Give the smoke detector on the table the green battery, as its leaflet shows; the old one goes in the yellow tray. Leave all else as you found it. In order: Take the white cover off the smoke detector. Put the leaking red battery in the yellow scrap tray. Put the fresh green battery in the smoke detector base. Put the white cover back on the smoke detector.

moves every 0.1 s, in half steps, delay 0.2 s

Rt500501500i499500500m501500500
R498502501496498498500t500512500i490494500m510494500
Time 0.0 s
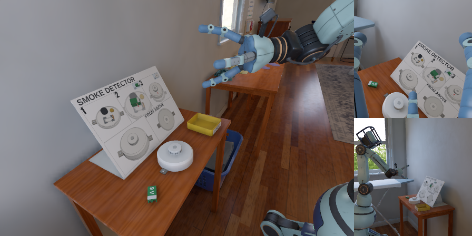C531 R516528362401507489490511599142t500418647i571541647m429541647e611467312

R495506503493496495500
R490514506484494488500t500510499i491495499m509495499
R482522508474490478500t500507499i491495499m509495499
R475530512466488469500t500506500i490495500m510495500
R469540515458486459500t500505500i490494500m510494500
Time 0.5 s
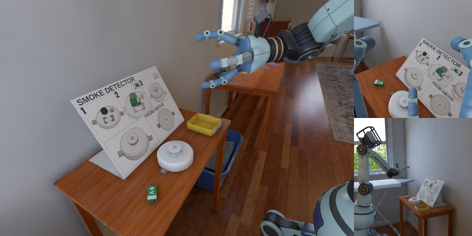C531 R514530363402513484487521597121t500431647i559534647m441534647e609467314

R468544516457488453500t500506500i489494500m511494500
R467546519459490448500t500507500i490494500m510494500
R468546516464494445500t500508500i490494500m510494500
R468550516470500443500t500509500i490494500m510494500
R468550513474506443500t500509500i491495500m509495500
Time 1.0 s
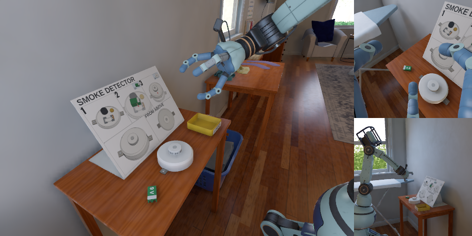C531 R506543367417542464495560580090t500442646i544525647m456525647e601468328

R470550512481510442500t500509500i496497500m504497500
R472550511486514443500t500511500i497498500m503498500
R472552511492520445500t500501500i498499500m502499500
R475554509496524445500t500509498i485491496m515491496
R477556508500528447500t500505500i499500500m501500500
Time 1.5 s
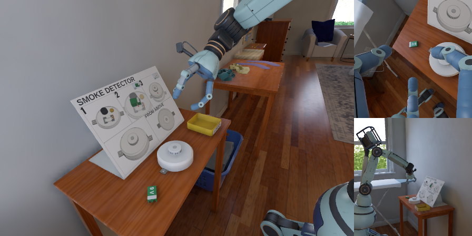C531 R498557370444572458537567565066t500456647i535520647m466520647e589472341

R476558507504532451500
R478558506511534455500
R481560504515534457500
R482562505518536462500
R486564503520538466500
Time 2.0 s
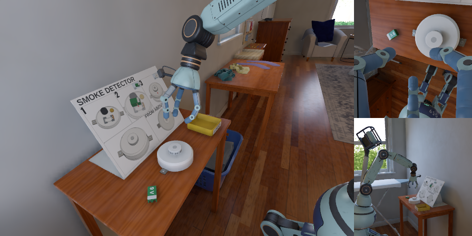C531 R493574373473592473579537549060t500461646i532519647m468519647e577478346

R489568501522538469500
R491564500521532476500
R493556500518524483500
R497542499514518488500
R500530500509510492500
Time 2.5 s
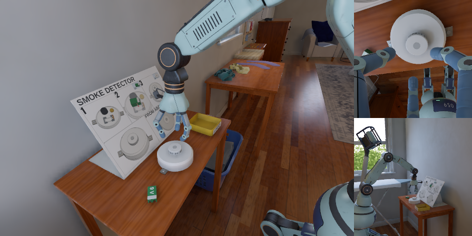C531 R490592374495600495597506524061t500461647i533519647m467519647e563486347

R500516500504504495500
hold
hold
R500502500
R499512503499500503500
R499524505
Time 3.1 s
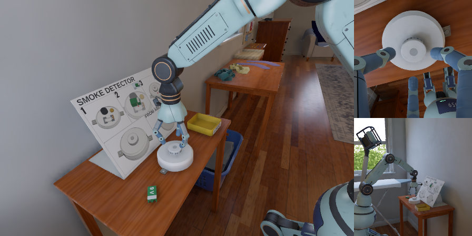C531 R490597374500600500598500518061t500461647i533519647m467519647e559489346

R499536503
R498542501
R498534501
R501522502
R503510501
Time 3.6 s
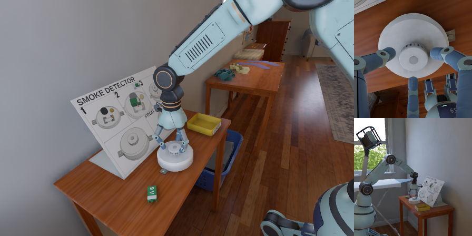C531 R489604375499600500598501518061t500461647i533519647m467519647e556492348

R500504500
hold
hold
Rt500506500i496497500m504497500
Rt500510500
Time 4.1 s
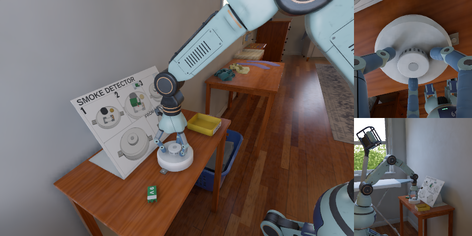C531 R489608375499600500598501518061t500461647i533519647m467519647e555493349

Rt500505500i496497500m504497500
Rt500505500i496498500m504497500
Ri496498500m504498500
Rt500504499i495498499m505498499
Rt500515494i481489492m519490492
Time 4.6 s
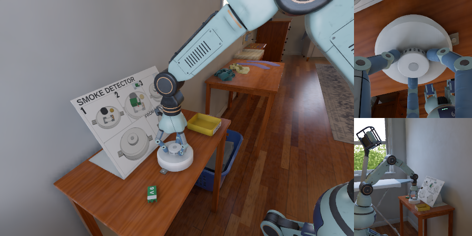C531 R489608375499600500598501518047t500470647i528516647m472516647e555493349

Rt500525489i470482483m530482483
R500500500500498500500t500525488i470482482m530482482
R500500500500488500500t500523489i472484484m528484484
R500498500501470497500t500521491i474485486m527485486
R500498500501444497500i475484487m526486487
R500498500500420500500
R500498500498406501500t500520492i476484487
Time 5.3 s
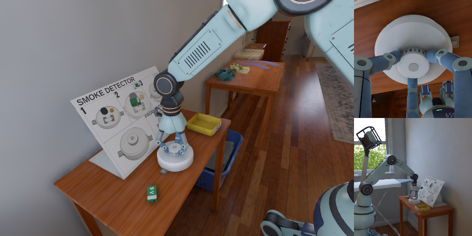C531 R489608375500600500596500529042t500472646i525515646m474514646e554494349

R501498502498398501500m526487487
R501498502500396500500
R500498500500394500500t500520492i477485488
R500498500498396501500
R498498501498396501500t500519492m525487488
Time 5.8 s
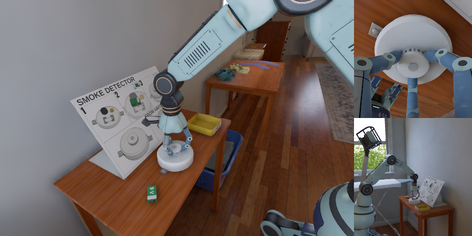C531 R489608375500600500539500592042t500472646i525515646m474514646e554494349

R498498501500394500500
R498498501500396500500
R498498501498394501500
R498498501498394501500
R498498501500396500500
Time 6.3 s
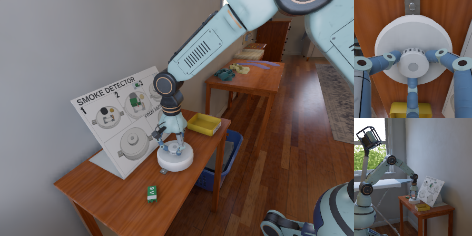C531 R490607375500600500445500583042t500472646i525515646m474514646e554494349

R498498501500396500500
R497498499498396501500i478486488m524488488
R497498499498396501500
R497498499498400501500
R497498499498410501500t500520491i477485488m525488488
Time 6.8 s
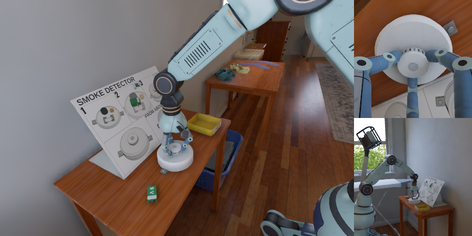C531 R490607375500600500400500499042t500471646i526514646m474514646e555493349

R500496500500434500500
R499494498500458500500t500521491i476486487
R499494498500480500500i475485487m525486487
R500498500500494500500t500521491i474485486m525485486
hold
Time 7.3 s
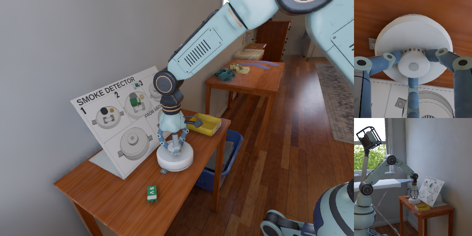C531 R489606375500600500425500434042t500472646i526514646m475515646e555493348

hold
R500488500
R499474498
R495458496
R486450487500504500500
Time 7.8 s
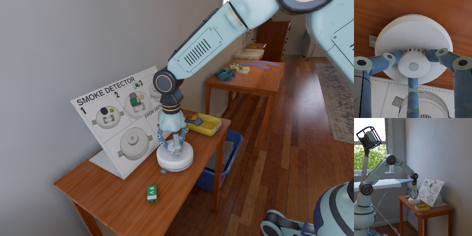C531 R489605375500600500427500432042t500472646i526514646m475515646e555493348

R461460465500510500500
R438476441500516500500
R425492430500524500500
R423498426500528500500
R423500426500530500500
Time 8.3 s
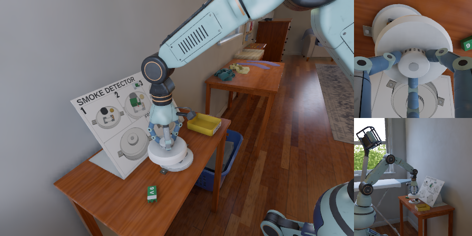C531 R481595367500600500422500437042t500472646i526514646m475515646e555492344

R423500426500530500500
R422502427498530501500
R422504427498530501500
R423510426501528502500
R428520431501526502500i473485486m525484487
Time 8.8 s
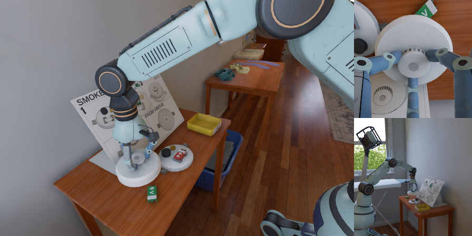C531 R460595347501600500408501461042t500472646i526514646m475515646e541503336

R444536447499520503500
R464550465498514501500
R481550483
R494540497
R501526502501500502500
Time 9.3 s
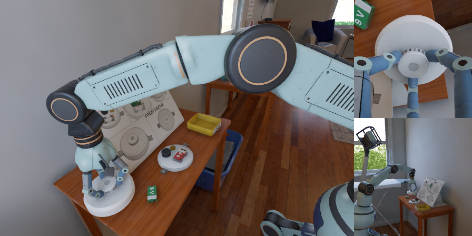C531 R443602331501600500402501482042t500472646i526515646m475514646e528522328

R503516501
R500508500
hold
hold
Rt500511496i486492495m513492495
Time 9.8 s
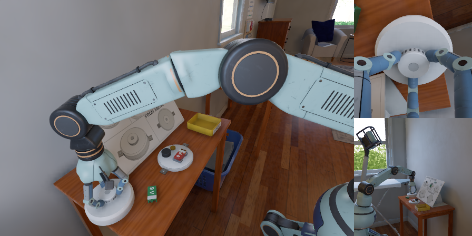C531 R442609331500600500402500483042t500472646i526515646m475514646e526525327

Rt500499500i499500500m501500500
Rt500498500i502501500m498501500
Rt500496500i503502500m497502500
Rt500494500i504503500m496503500
Ri505503500m495503500
Ri505503501m495503501
Ri505503501m495503501
R500496500
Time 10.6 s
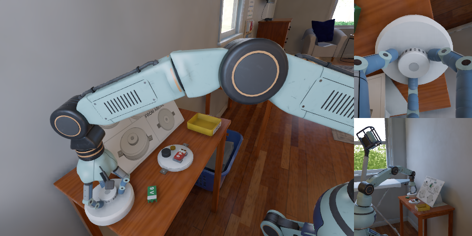C531 R443609331500600500402500483054t500465646i530517646m470517646e527525328

R500486500
R504468502500502504500i499500500m501500500
R511450507500508509500t500499501i498499500m502499500
R523448517500518521500
R538462531500532532500i498499500
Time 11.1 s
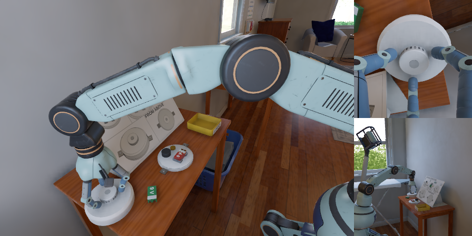C531 R443606331499600500401499483061t500464646i534520647m466520647e528522328

R552474539498544540500
R563484542491560544500
R568494546485576543500
R569498548478582531500
R567500549470584517500
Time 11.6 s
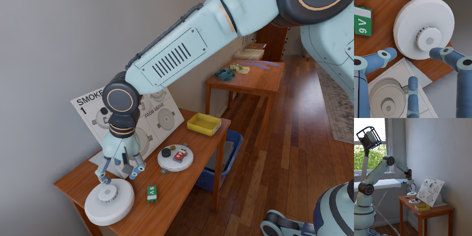C531 R453596339469595504407469519058t500463647i532519647m468519647e548494333

R566502550467584507500
R564502551467584503500
R564500551467586503500
R563500549468586500500
R563502549468586488500
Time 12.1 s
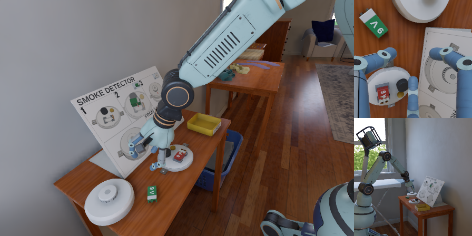C531 R471596353459590510456470585058t500463647i532519647m468519647e563483337

R558506550467584475500
R552516546470574464500
R542526538475560461500
R526528525483542466500
R510524510489526476500
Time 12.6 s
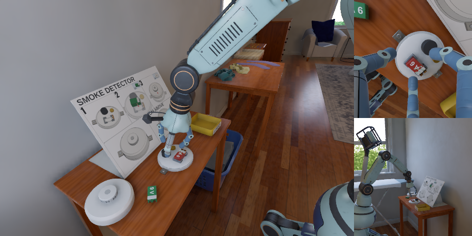C531 R489598367481598507530499595058t500463647i532519647m468519647e566483341

R501514502495512487500
R500504500
hold
hold
R500512500t500502500i499499500m501499500
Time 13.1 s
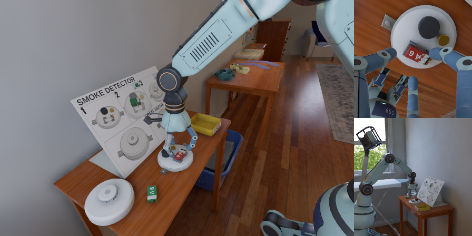C531 R493603370500600500551500586058t500463647i532519647m468519647e559489346

R500524500t500509498i489494497m511494497
R501534502t500503500i497498500m503498500
R501538502500502500500t500511497i487492496m513493496
R500530500t500498500i503502501m497501501
R500520500t500497501i504502501
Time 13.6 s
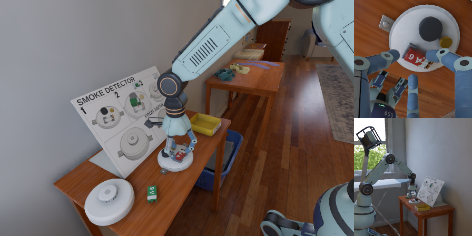C531 R493607370500600500551500586045t500469646i526515645m474515645e557491346

R500510500
hold
Rt500499500
hold
Ri491495500m509495500
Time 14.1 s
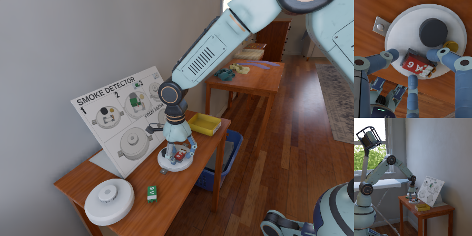C531 R493612370500600500551500586050t500467647i528516646m471516646e554493347

Ri491495502m509495502
Ri490494502m510495502
Ri489493500m512494500
Ri491495498
Ri486493495m516492495
Ri485493495m516492494
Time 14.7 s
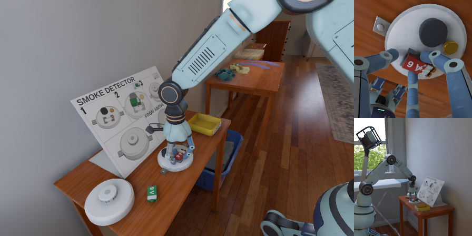C531 R493612370500600500551500586036t500466647i519510649m481510649e555493347

hold
Ri485495495m515495495
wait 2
R499492498
R499480498
R501466502502500503500
R506454506503500510500
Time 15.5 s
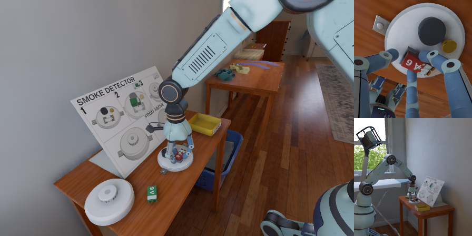C531 R493611370500600500552500586034t500466647i519508650m481508650e555493347

R519452526509500520500
R532454551516500532500
R539466565521500536500
R543480572524502534500
R543490575520502523500
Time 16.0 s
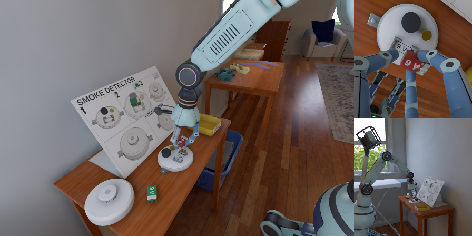C531 R497599378481598509551502586033t500466647i519506650m481506650e567483345

R544496576516502512500
R542500577511504503500
R542500577508504498500
R542500577506502494500
R540500578503502494500
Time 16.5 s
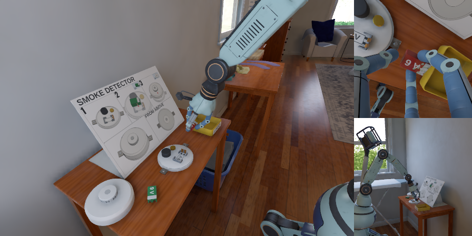C531 R509597399468592524554496584033t500466647i519506650m481506650e578478346

R540502578496504484500
R538506579486504476500
R534516575476502470500
R527526563469500469500
R517528538473500474500
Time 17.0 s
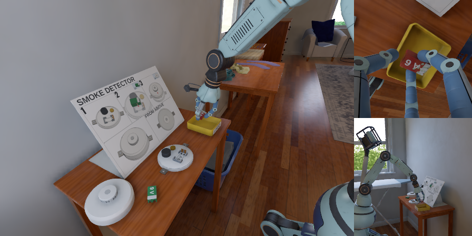C531 R520598421482596519554494584033t500466647i519506650m481506650e577482355

R507524517480502481500
R502512503490502490500
hold
R500500500
hold
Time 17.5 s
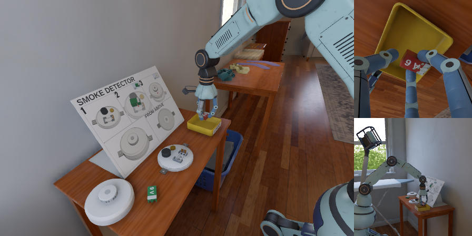C531 R524604428500600500555500584033t500466647i519506650m481506650e569495369

R500502500
R500510500
R498520501
R498530501
R500536500
R500534500
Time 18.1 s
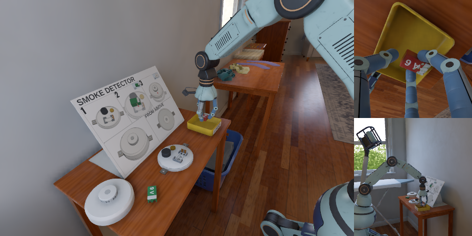C531 R524606428500600500555500584033t500466647i519506650m481506650e568496370

R500526500
R500516500
R500510500
hold
hold
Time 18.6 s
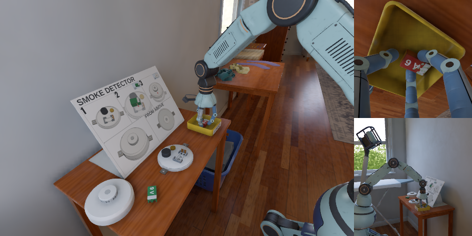C531 R524614428500600500555500584033t500466647i519506650m481506650e566499372

Ri489498496m511498496
Ri496499499m504499499
Rt500499500i501501500m499501500
R499500498t500496500i503502500m497502500
R499490498t500494500i504503500m496503500
R500476500t500492500i515512497m485512497
R500462500t500497500i510510497m489510497
R498450497501498502500t500503500i506507498m494507498
